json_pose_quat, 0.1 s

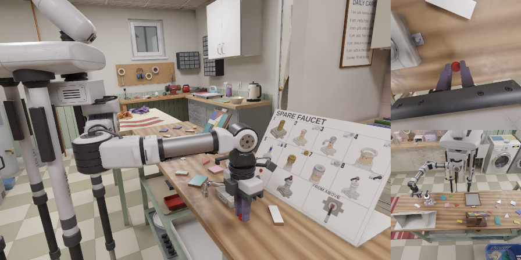R 674 -371 41, 1 0 -100, 33 -94 0, 19. Base. Camera 497 -896 439, 11 96 -26, 99 -13 -6
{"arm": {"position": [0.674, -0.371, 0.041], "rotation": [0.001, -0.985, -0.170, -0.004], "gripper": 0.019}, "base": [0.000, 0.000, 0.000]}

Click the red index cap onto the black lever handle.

{"arm": {"position": [0.676, -0.362, 0.087], "rotation": [0.002, -0.985, -0.170, -0.004], "gripper": 0.000}}
